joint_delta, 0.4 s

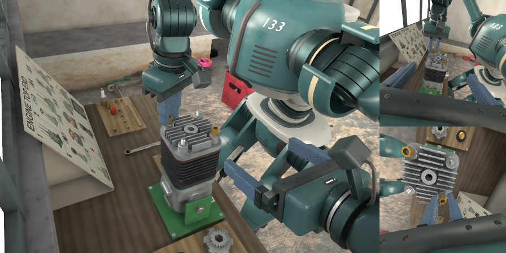R joints 131 -2 -114 95 131 -68 143, 361 70 997, 1 -2 -100, 90 44 0, 21. L joints 133 104 -123 111 -22 84 -76, 311 305 1072, 1 -97 -26, -100 -1 0, 110. Torso joints 339. Base. Camera 563 511 1366, -39 -67 -63, -89 45 6

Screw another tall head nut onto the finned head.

R514537511519502479463500 L501500501501500500501500 B500500500
